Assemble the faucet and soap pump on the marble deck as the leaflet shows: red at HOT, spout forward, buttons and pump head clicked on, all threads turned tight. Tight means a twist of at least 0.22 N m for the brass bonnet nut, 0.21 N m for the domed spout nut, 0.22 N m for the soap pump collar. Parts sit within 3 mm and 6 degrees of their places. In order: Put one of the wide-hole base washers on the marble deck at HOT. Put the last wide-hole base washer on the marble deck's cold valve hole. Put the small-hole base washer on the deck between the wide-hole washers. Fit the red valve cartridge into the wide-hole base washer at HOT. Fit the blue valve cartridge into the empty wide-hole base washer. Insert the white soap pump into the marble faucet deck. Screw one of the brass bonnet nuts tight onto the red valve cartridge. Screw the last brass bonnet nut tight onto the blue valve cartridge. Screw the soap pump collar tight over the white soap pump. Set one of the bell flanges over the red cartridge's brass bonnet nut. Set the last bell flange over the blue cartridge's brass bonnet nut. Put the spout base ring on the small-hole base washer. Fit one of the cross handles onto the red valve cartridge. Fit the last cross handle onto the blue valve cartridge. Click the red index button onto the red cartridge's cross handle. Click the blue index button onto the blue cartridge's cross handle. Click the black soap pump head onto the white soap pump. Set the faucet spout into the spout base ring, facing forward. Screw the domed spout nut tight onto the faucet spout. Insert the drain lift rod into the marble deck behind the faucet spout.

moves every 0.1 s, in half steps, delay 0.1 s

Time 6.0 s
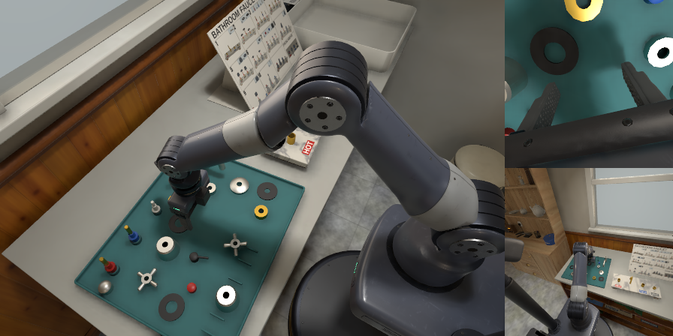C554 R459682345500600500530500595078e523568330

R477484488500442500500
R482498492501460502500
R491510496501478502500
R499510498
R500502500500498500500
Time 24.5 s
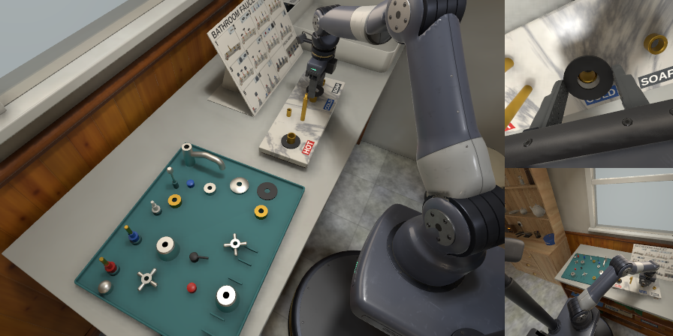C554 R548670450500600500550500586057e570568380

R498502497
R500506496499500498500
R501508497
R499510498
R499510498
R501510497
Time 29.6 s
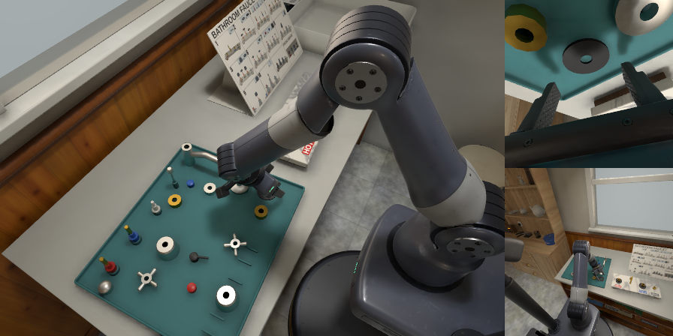C554 R508681366535588533431500572078e533558332

R501524502
R499526503
R499518503
R501510502
hold
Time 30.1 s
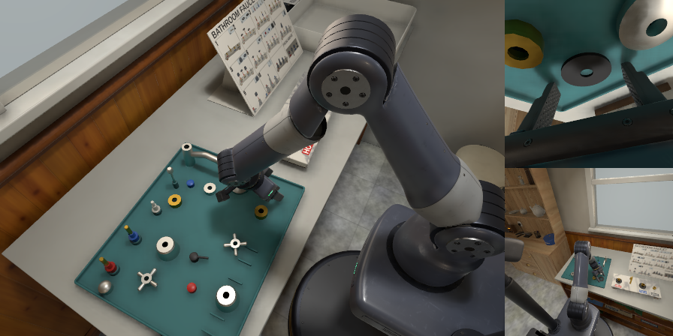C554 R508686367535588533431500572078e530561333

hold
hold
R502498499501500502460
R502498499500500500460
R503498501500498500460
R501500502500500500460
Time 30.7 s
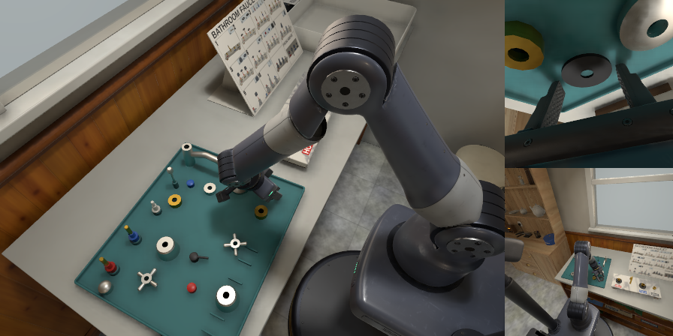C554 R508686367535588533430500572061e530561333

R501500502500500500460
R502500499500500500490
R502488499500500500490
R503468501500502500490
R508442509500508500500
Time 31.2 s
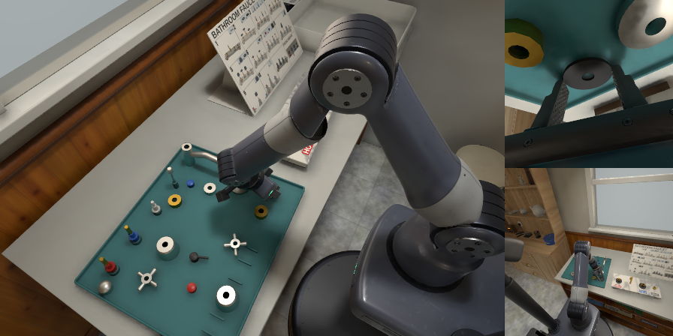C554 R508684367535587534430500572055e530561333

R516416523500518500500
R528406548500526500500
R541420573500532500500
R549438592500536500500
R553448599500536500500
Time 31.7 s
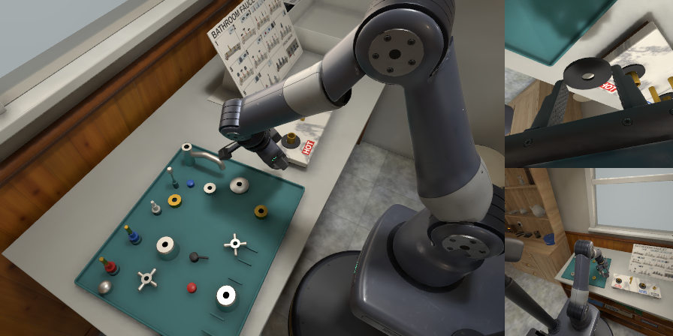C554 R515663380541588525448500585055e543552336

R554454600502536499500
R553454601502538499500
R553454601499536498500
R553454601500534500500
R551460602502532499500
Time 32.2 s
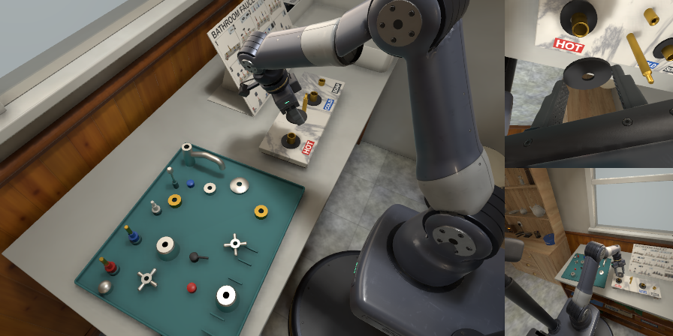C554 R529651407547588509480501598055e552552350

R549472599502528499500
R538494575502520499500
R523518542502510499500
R509524516502504499500
hold
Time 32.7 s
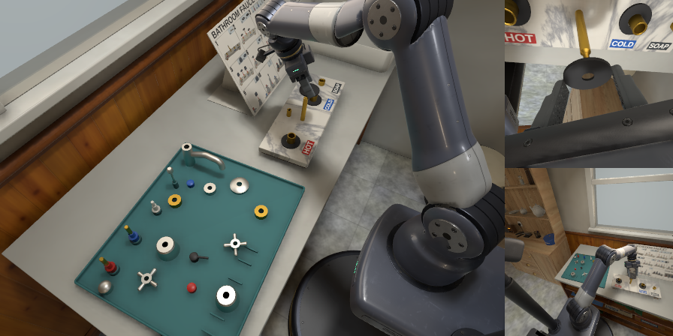C554 R538649427548587500500500600055e555559364

hold
R501500497
hold
hold
hold
R501500497
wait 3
R494504501
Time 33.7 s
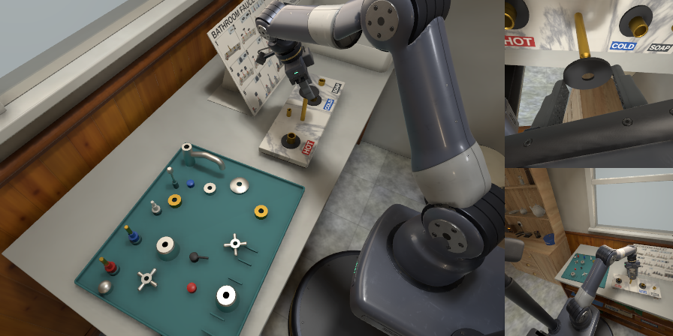C554 R538650427548588500500500600055e555560364

R490510503
R492520502
R497524499
R502528499
R502530499
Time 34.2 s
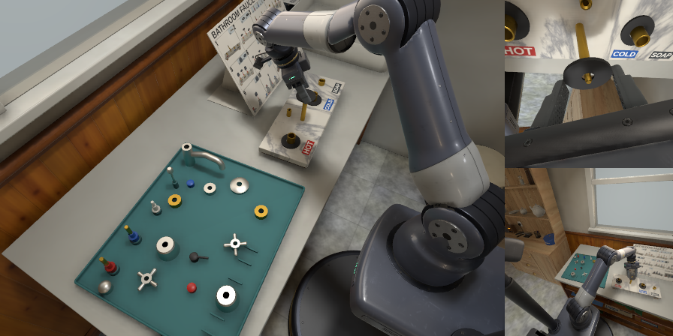C554 R537655427548587500500500600055e553563366

R502538499
R502548499
R500556500
R500556500
R500556500
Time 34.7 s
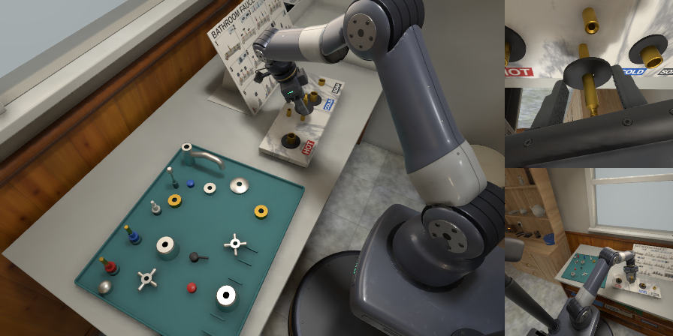C554 R537668427549587500500500600055e550568369

R500550500
R500534500
R500520500
R500508500
hold
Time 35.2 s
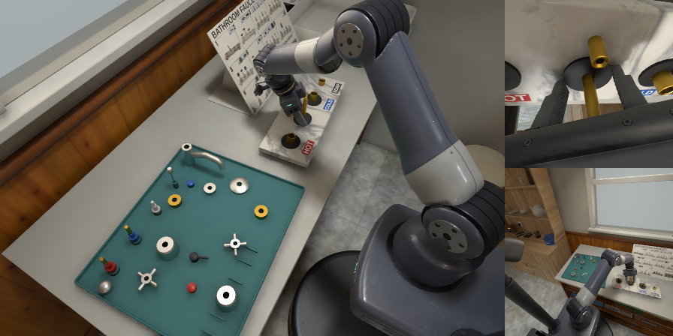C554 R537678427549587500500500600055e548573373

hold
R502498499
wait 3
R502498499500500500517
hold
hold
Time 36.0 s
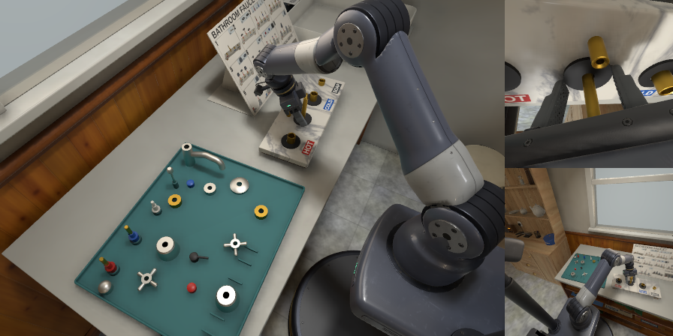C554 R537678427548588500500500600059e548573373

hold
R500492500
R499476498
R501456497
R502442499
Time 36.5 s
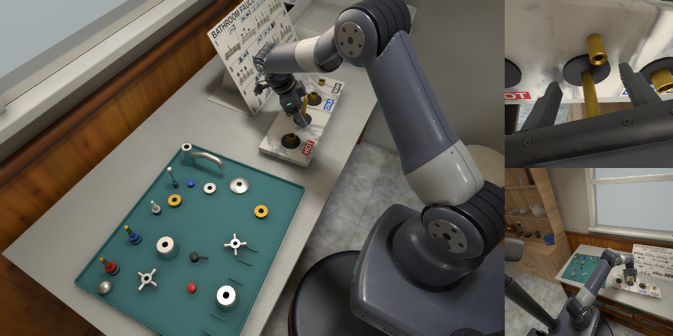C554 R537675428548588500500500600072e548572372

R502434499
R503432498
R502432496
R501430497
R487436487498500501500
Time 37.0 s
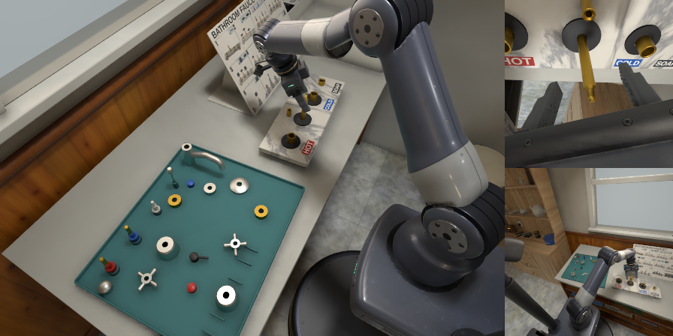C554 R537658427548588500500500600072e552564367

R456450456499498505500
R428470429499498510465
R414490414501500513500
R408504410500500516500
R405508410498498517500
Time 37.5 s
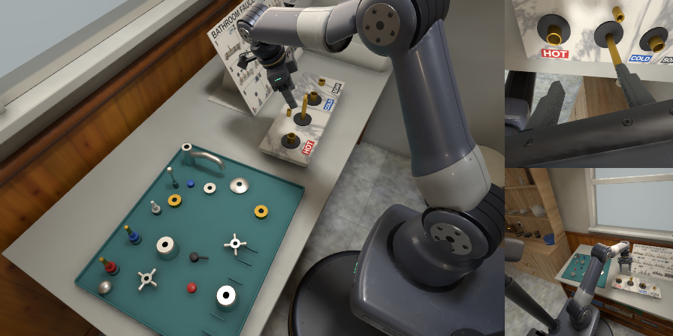C554 R523647414542591501499500600061e550557357

R408510410498498517500
R407510409500500519500
R405508410498500520500
R403508411498498520500
R403508411499498522500
